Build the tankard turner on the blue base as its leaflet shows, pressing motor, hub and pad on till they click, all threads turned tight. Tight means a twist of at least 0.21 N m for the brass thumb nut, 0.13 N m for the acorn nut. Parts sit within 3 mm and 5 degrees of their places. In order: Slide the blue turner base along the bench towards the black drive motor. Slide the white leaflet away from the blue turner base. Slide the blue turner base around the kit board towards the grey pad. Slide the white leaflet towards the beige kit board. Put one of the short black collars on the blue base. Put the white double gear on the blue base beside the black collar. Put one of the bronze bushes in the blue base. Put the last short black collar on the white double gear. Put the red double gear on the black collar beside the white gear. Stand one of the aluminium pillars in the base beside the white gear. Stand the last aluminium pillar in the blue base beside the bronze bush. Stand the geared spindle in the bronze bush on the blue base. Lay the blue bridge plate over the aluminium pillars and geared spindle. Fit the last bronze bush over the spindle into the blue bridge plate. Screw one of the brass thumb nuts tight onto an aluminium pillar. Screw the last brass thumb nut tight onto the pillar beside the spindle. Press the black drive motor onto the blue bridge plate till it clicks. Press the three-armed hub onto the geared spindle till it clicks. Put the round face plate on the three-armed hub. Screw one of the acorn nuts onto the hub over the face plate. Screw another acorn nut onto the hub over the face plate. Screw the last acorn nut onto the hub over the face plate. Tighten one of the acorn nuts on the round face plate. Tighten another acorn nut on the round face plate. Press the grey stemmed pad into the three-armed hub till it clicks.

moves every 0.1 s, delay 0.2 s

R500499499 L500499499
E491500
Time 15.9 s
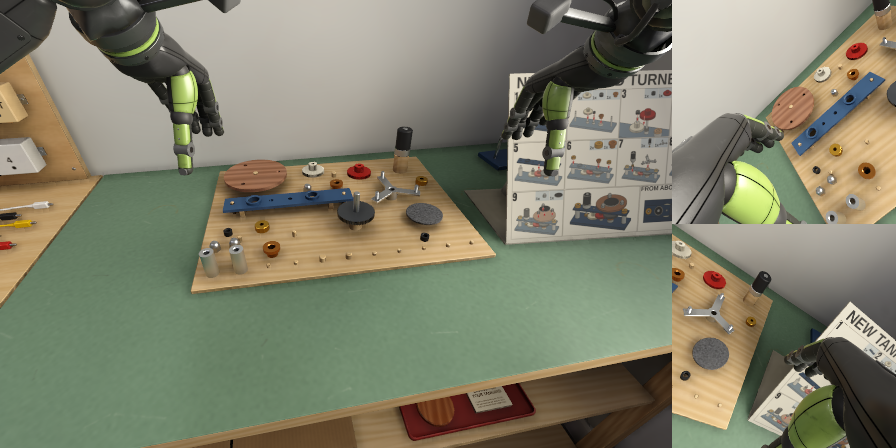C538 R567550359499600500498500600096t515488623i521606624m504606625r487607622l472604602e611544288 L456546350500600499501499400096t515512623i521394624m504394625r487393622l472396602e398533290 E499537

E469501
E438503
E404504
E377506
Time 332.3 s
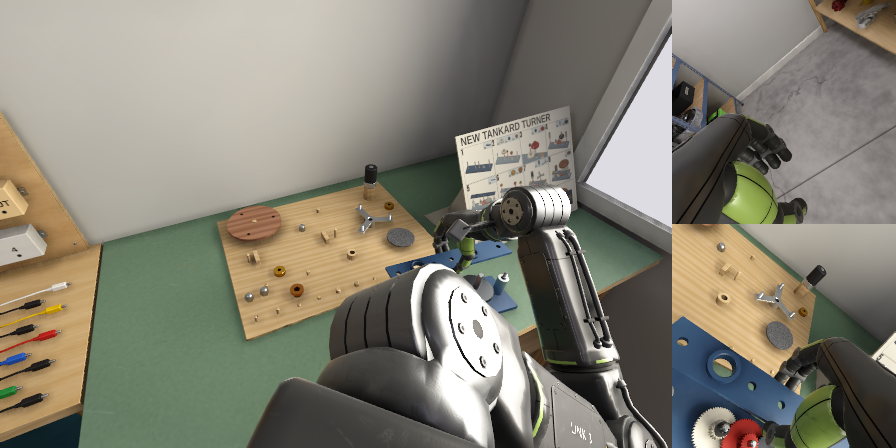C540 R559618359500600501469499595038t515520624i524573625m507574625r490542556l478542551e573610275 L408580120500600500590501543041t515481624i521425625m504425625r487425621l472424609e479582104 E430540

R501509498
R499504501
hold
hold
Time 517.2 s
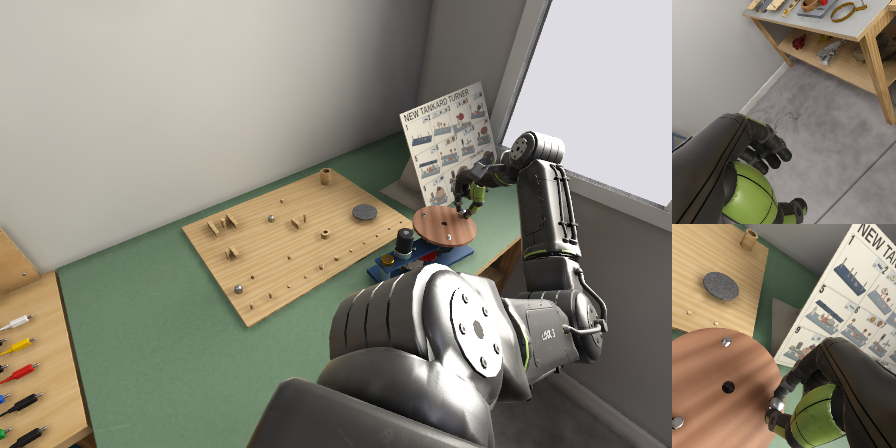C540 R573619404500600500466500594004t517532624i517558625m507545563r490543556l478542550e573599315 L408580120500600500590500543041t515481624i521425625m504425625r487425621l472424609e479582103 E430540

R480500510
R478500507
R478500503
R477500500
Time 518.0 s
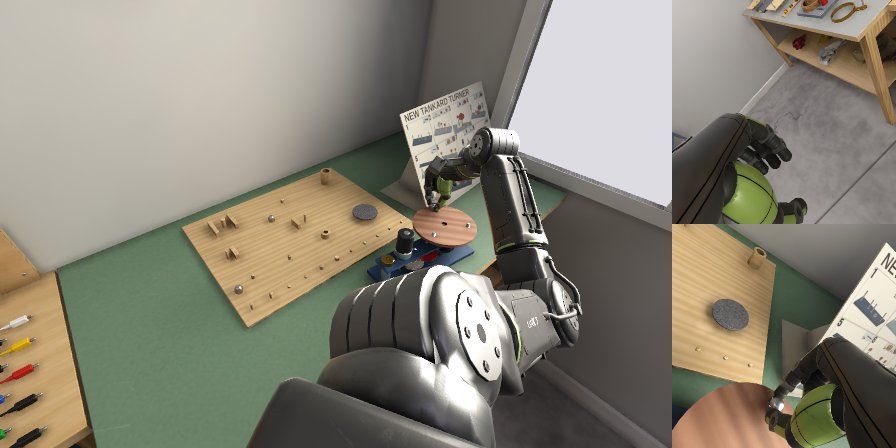C541 R556619407500600500466500594004t516532624i517558625m507545563r490543556l478542550e569601318 L408579120500600500590501543041t515481624i521425625m504425625r487425621l472424609e479582103 E430540

R489500489
R493500491
R496500495
hold
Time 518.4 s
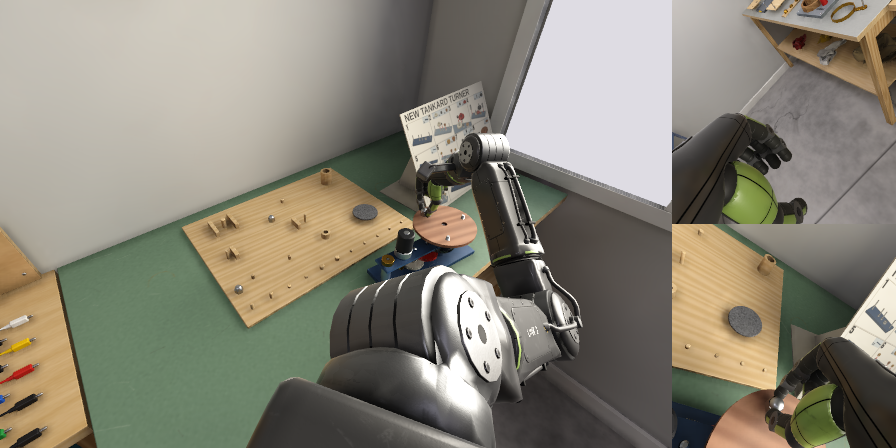C540 R551619403500600500466500594004t517532624i517558625m507545563r490543556l478542550e569604315 L409579120500600500590501543041t515481624i521425625m504425625r487425621l472424609e479582103 E430540

hold
R500500500
R499500499
R498500496
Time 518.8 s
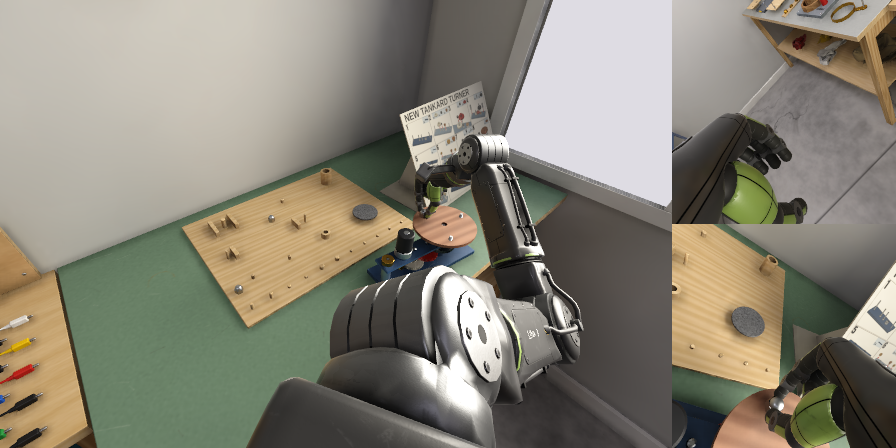C540 R551619402500600500466500594004t517532624i517558625m507545563r490543556l478542550e569604315 L409579120500600500590501543041t515481624i521425625m504425625r487425621l472424609e479582103 E430540

R496500492
R495500488
R495500484
R497500481
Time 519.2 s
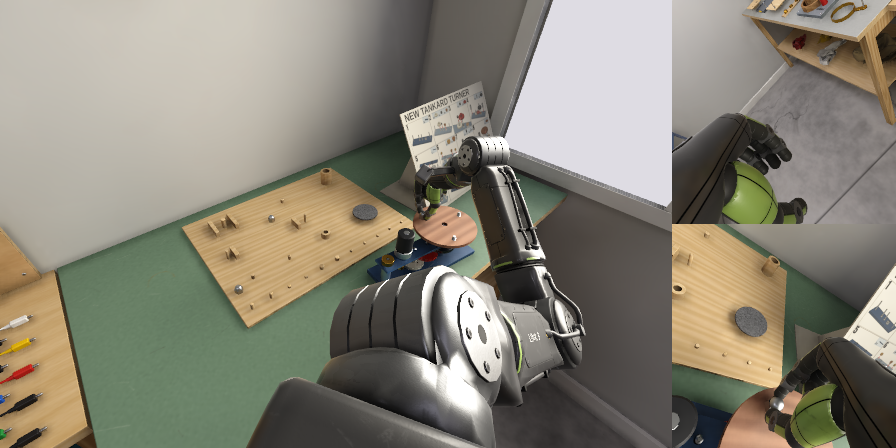C541 R550619399500600500466500594004t517532624i517558625m507545563r490543556l478542550e569605312 L409579120500600500590501543041t515481624i521425625m504425625r487425621l472424609e480582103 E430540

R501500479
R505500480
R508500481
R511500483
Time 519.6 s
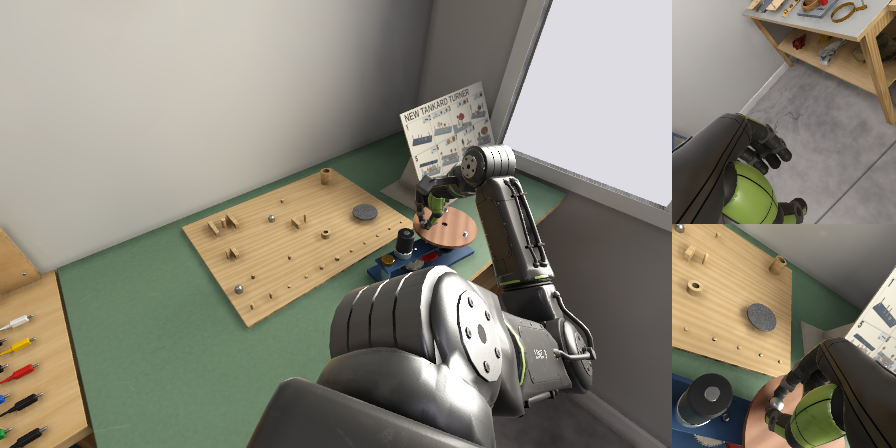C540 R551619391500600500466500594004t517532624i517558625m507545563r490543556l478542550e571607305 L409580120500600500590501543041t515481624i521425625m504425625r487425621l472424609e480582104 E430540

R514500486
R516500489
R518500491
R520500495
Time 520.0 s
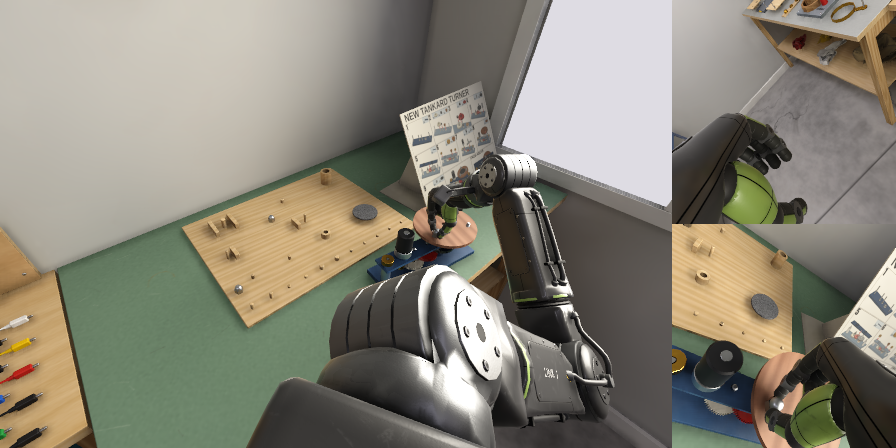C540 R557619384500600500466500594004t517532624i517558625m507545563r490543556l478542550e572608299 L409580120500600500590501543041t515481624i521425625m504425625r487425621l472424609e479582104 E430540

R521500499
R521500503
R520500507
R518500511
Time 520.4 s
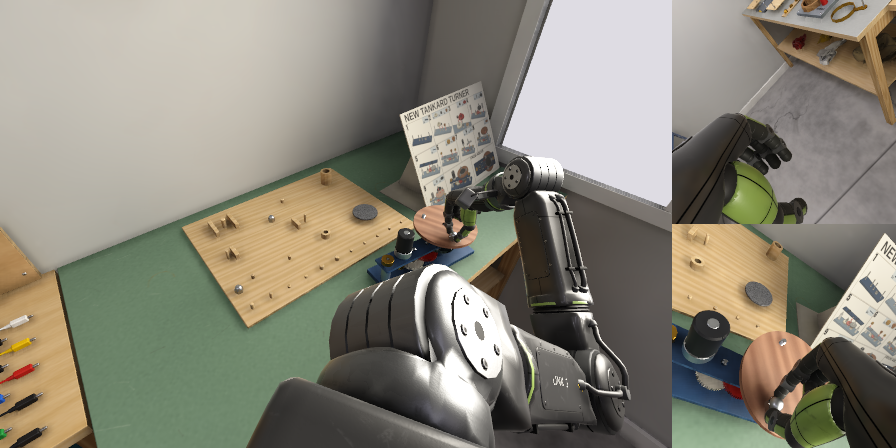C540 R566619383500600500466500594004t517532624i517558625m507545563r490543556l478542550e574606297 L408580120500600500590500543041t515481624i521425625m504425625r487425621l472424609e479582104 E430540

R516499514
R514500517
R511500519
R506500520
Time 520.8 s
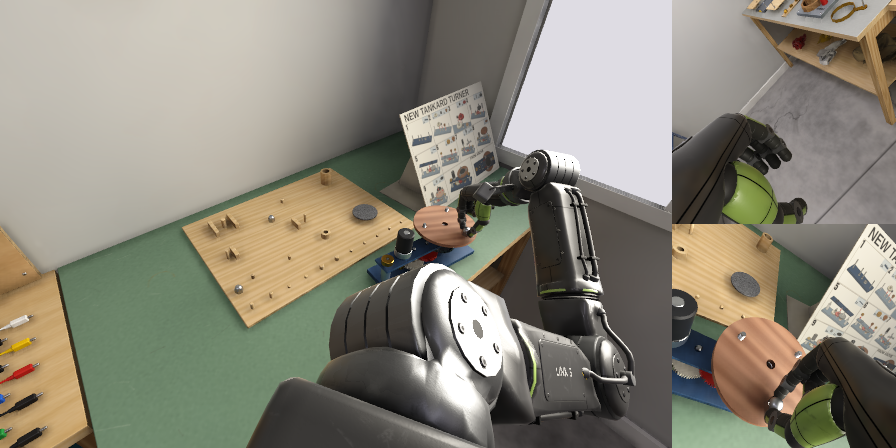C540 R573619389500600500466500594004t517532624i517558625m507545563r490543556l478542550e575603301 L408580120500600500590500543041t515481624i521425625m504425625r487425621l472424609e479582104 E430540

R503500522
R499500522
R496500522
R492500521
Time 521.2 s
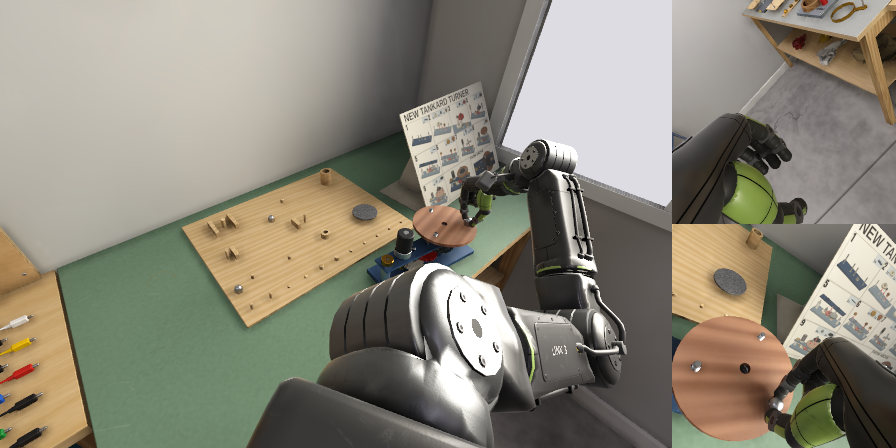C540 R575619398500600500466500594004t517532624i517558625m507545563r490543556l478542550e575599309 L408580120500600500590500543041t515481624i521425625m504425625r487425621l472424609e479582104 E430540

R488500519
R485500517
R483500514
R480500511
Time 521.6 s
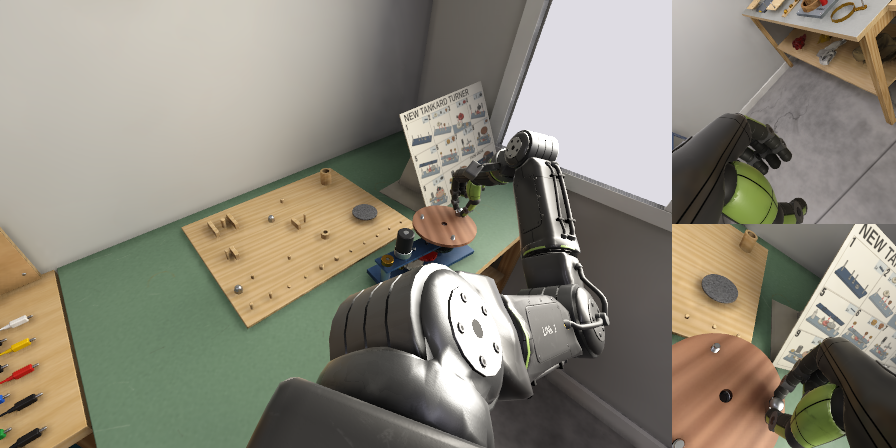C540 R571619406500600500466500594004t517532624i517558625m507545563r490543556l478542550e573597316 L408579120500600500590500543041t515481624i521425625m504425625r487425621l472424609e479582103 E430540

R478500507
R477500503
R478500499
R478500495
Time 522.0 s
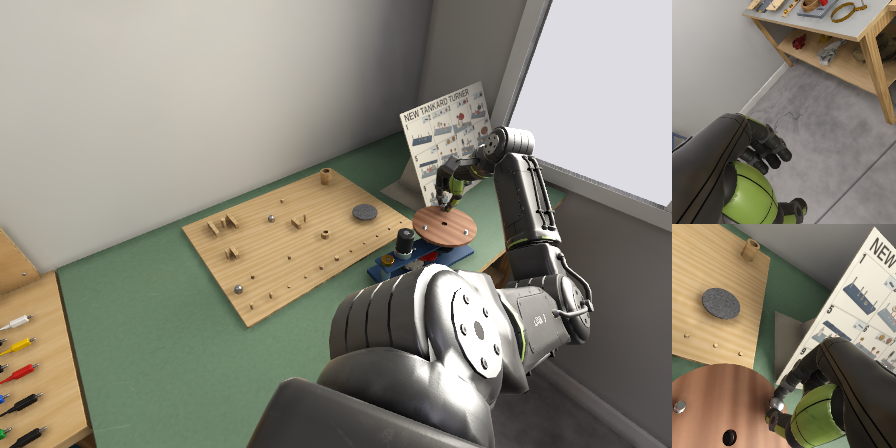C540 R562619409500600500466500594004t516533624i517558625m507545563r490543556l478542550e571598318 L408579120500600500590501543041t515481624i521425625m504425625r487425621l472424609e479582103 E430540

R479500492
R482501490
R486500488
R490500489
